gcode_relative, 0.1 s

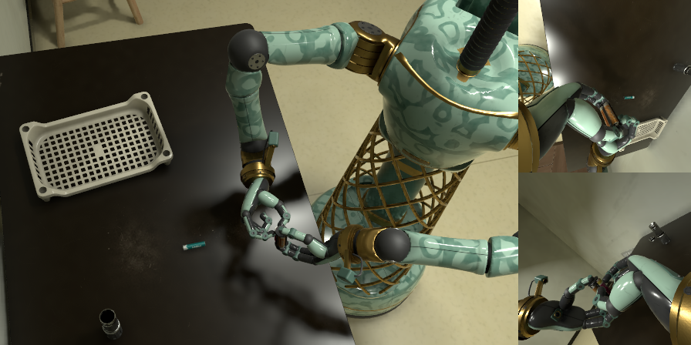R 426 -144 150, 30 95 7, 95 -29 -4, 3, tips 15 29 90, 16 52 91, 5 38 53. L 429 -133 141, 15 -99 -8, 2 -8 100, 49, tips 13 -9 105, 18 -70 105, 4 -70 105. Camera 872 -25 1172, -45 -18 -87, -51 86 9

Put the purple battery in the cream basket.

T1 G91 G1 X0.4 Y-0.4 Z0.6 A0.2 B-0.5 C5.8 S3.4
T2 G91 G1 X0.0 Y0.0 Z0.0 A0.0 B0.0 C0.0 S34.0
